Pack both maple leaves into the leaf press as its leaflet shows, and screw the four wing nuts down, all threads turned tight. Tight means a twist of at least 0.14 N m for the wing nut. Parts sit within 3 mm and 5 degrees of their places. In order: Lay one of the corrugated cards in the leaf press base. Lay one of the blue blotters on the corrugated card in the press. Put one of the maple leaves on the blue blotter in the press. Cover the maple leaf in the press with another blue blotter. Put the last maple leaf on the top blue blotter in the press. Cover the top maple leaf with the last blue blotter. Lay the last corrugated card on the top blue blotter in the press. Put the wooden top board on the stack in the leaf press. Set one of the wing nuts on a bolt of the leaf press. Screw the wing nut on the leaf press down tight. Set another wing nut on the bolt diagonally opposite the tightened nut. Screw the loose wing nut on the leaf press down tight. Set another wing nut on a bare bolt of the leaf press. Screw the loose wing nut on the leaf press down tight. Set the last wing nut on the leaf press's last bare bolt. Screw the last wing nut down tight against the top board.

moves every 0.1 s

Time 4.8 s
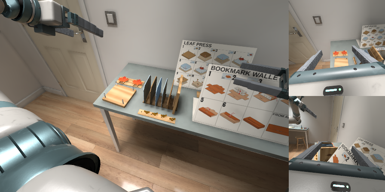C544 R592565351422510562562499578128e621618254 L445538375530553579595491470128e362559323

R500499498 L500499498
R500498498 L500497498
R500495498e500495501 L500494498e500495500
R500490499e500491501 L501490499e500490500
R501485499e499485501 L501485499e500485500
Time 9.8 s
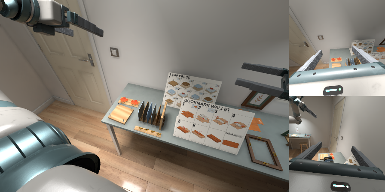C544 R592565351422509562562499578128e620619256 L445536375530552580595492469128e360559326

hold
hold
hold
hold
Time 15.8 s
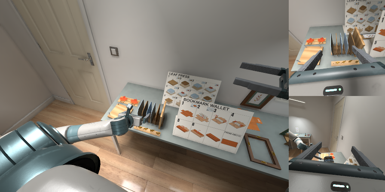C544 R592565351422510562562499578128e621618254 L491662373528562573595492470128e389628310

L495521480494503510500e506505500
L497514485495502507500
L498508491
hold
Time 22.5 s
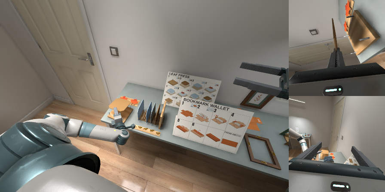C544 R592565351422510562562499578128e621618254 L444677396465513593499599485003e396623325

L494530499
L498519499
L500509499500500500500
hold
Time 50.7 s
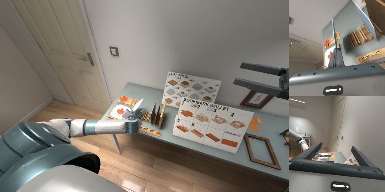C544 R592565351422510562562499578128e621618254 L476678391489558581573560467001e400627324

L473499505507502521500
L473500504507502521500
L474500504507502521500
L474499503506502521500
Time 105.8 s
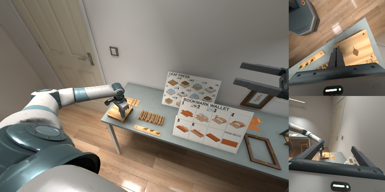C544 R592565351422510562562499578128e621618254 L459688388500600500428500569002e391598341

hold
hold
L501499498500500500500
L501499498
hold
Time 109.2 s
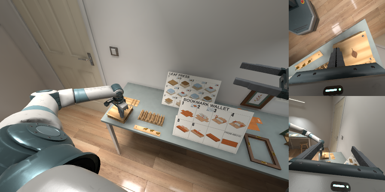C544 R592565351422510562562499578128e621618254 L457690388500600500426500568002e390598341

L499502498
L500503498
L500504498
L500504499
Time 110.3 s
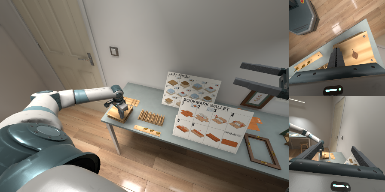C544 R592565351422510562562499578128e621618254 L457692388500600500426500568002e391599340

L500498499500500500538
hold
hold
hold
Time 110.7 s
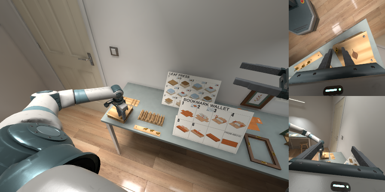C544 R592565351422510562562499578128e621618254 L457692388500600500426500568040e391599340

L501498499500496500500
L501498499500479500500
L501499498500460500500
L500499498500446500500
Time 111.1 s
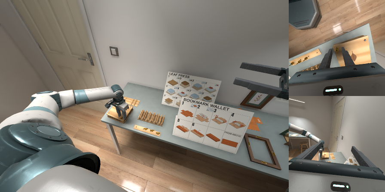C544 R592565351422510562562499578128e621618254 L457692388500600500417500556040e391600340

L500499499500441500500
L500499499500440500500
L500499499500439501500e504510497
L501499498500439500500
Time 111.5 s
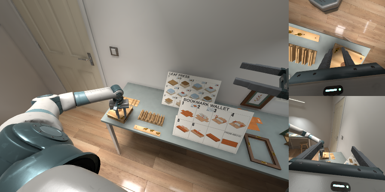C544 R592565351422510562562499578128e621618254 L457692388500600500402500479040e391603338

L501498499500439500500
L500499498500440500500
L500499499500440500500
L500499498500440500500
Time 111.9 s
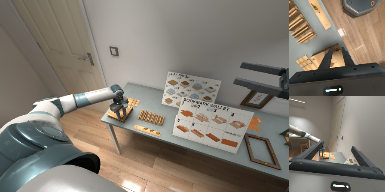C544 R592565351422510562562500578128e621618254 L457692388500600500443500418040e392607336

L500499499500439500500
L500499499500439501500e506514494
L500499499500443501500
L500499498500460501500
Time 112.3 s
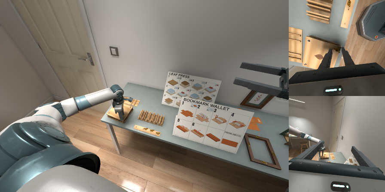C544 R592565351422510562562499578128e621618254 L457692388500600500504500400040e393612333

hold
hold
L500498499501499500460
hold
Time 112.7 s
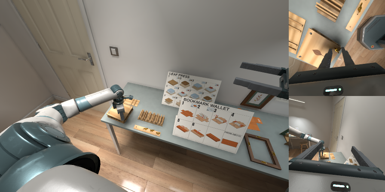C544 R592565351422510562562499578128e621618254 L457692388500600500530500405040e393613332

hold
hold
L500499499500504500500
L500499499500523500500
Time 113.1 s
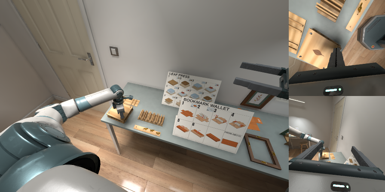C544 R592565351422510562562499578128e621618254 L457692388500600500529500404002e393613332

L500499499500545500500
L500499499500560500500
L500499499500565500500
L500499499500566500500
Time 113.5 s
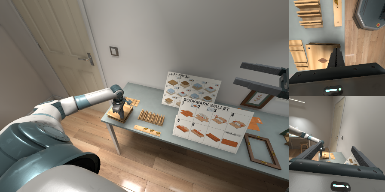C544 R592565351422510562562499578128e621618254 L457692388500600500467500406002e392609335

L500499498500567500500
L500499498500567500500
L500499498500567500500e501487510
L500499498500566500500
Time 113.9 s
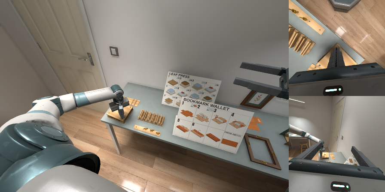C544 R592565351422510562562500578128e621618254 L457692388500600500408500460002e391604338

L500499498500566500500
L500499498500567500500
L500499498500567500500
L500499498500567500500
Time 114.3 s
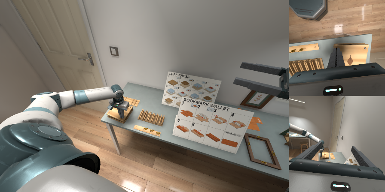C544 R592565351422510562562499578128e621618254 L457692388500600500408500540002e391600340

L500499498500567500500
L500499498500567500500
L500499498500567500500
L500499499500567500500
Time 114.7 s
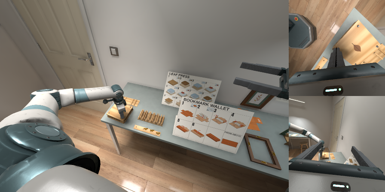C544 R592565351422510562562499578128e621618254 L457692388500600500467500594002e391597341

L500499499500566500500
L500499499501566500500
L500499499501567500500e502491506
L500499499500567500500
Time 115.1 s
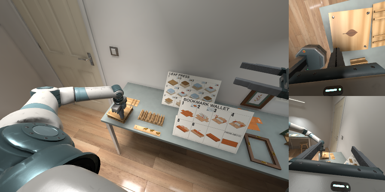C544 R592565351422510562562499578128e621618254 L457692388500600500546500589002e391595343

L500499499500567500500
L500499499500567500500
L500499499500567500500
L500499499500567500500
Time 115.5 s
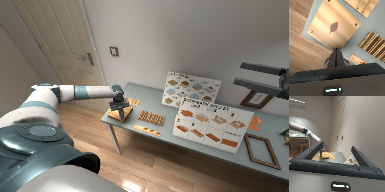C544 R592565351422510562562499578128e621618254 L457692388500600500593500536002e391592345

L500499499500566499500
L500499499500566500500
L500499499500563500500
L500499499500544500500
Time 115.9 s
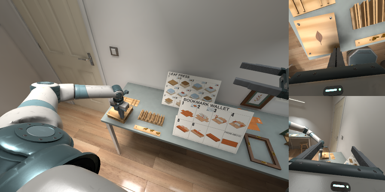C544 R592565351422510562562499578128e621618254 L457692388500600500586500448002e391590346

L500499499500523500500
hold
hold
hold
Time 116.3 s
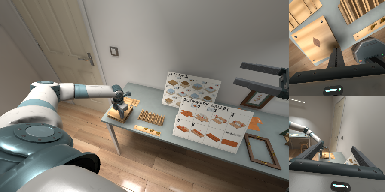C544 R592565351422510562562499578128e621618254 L457692388500600500573500432002e391590346

L500499499500500500538
hold
hold
hold
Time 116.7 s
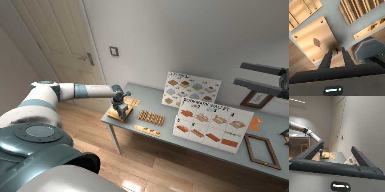C544 R592565351422510562562499578128e621618254 L457692388500600500573500432040e391590346

L500499498500496500500
L500499498500477500500
L500498499500455500500
L501498499500440500500
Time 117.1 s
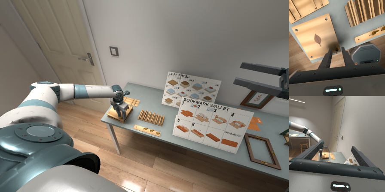C544 R592565351422510562562499578128e621618254 L457692388500600500588500452040e391590345

L501498499500435500500
L501499498500434500500e502505499
L500499499500433501500
L500499498500433501500
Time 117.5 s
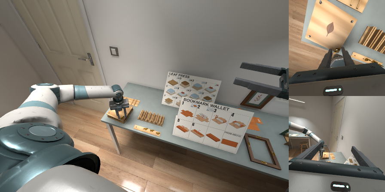C544 R592565351422510562562499578128e621618254 L457692388500600500595500530040e391592344

L500499498500433501500
L501498499500434500500
L501499499500434500500
L500499499500433500500
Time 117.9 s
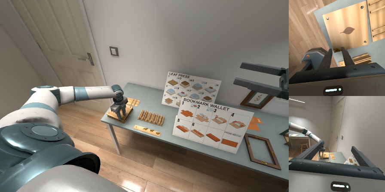C544 R592565351422510562562499578128e621618254 L457692388500600500543500590040e391595343

L500499499500433501500
L500498499500433501500
L500499498500433500500
L500499498500433500500
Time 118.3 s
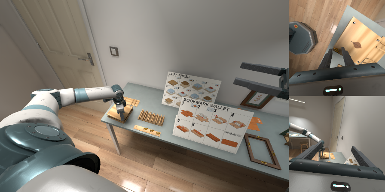C544 R592565351422510562562499578128e621618254 L457692388500600499472501596040e391598341

L500499498500434500500e502508497
L501498499500434501500
L500499499500434501500
L500499499500433500500
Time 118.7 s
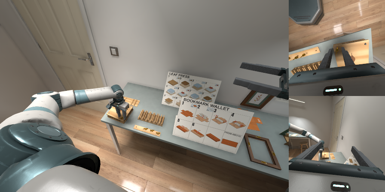C544 R592565351422510562562499578128e621618254 L457692388500600500411500545040e391600340

L500499499500433500500
L500498498500433500500
L501499498500433500500
L500499499500433501500e504511495
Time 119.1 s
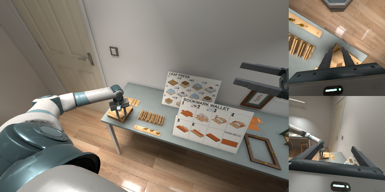C544 R592565351422510562562499578128e621618254 L457692388500600500410500456040e391605337

L500499499500434501500
L500498499500434501500
L500499498500434500500
L500499499501433500500
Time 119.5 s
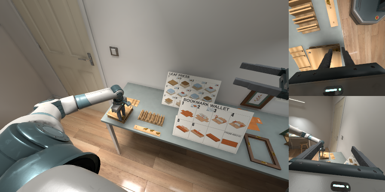C544 R592565351422510562562499578128e621618253 L457692388500600499471499404040e392609335

L500499498501437500500
L501499499500456500500
L500499499500478500500
hold
